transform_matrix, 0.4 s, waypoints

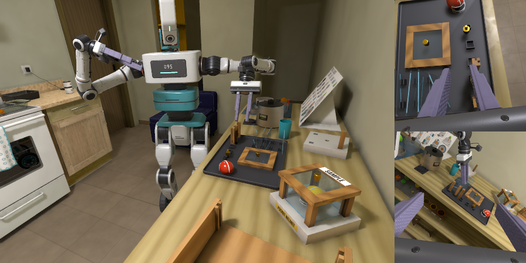R 372 -87 371, 0 92 -39, 94 14 33, 128. L 425 397 129, 50 -11 -86, -22 -98 -1, 34. Base. Camera 1303 362 446, -90 -17 -39, -16 98 -6
right matrix: -0.353 0.936 0.002 0.372 0.370 0.138 0.919 -0.087 0.859 0.325 -0.395 0.371; gripper: 0.128
left matrix: 0.835 -0.222 0.504 0.425 -0.194 -0.975 -0.107 0.397 0.515 -0.008 -0.857 0.129; gripper: 0.034
base: 0.000 0.000 0.000

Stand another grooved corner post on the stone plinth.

right matrix: -0.353 0.936 0.002 0.372 0.370 0.137 0.919 -0.087 0.860 0.325 -0.394 0.371
left matrix: 0.816 -0.306 0.491 0.420 -0.262 -0.952 -0.158 0.371 0.516 0.001 -0.857 0.123
